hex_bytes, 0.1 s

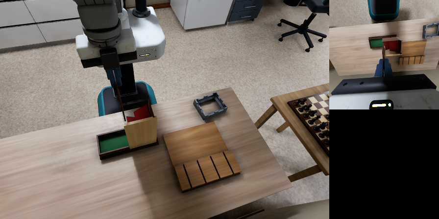R -102 364 312, 2 100 -6, 96 0 30, 3. Base. Camera 709, 4 84 54, 100 -5 0

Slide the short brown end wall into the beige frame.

7FC80A82A800800800FFC800800800
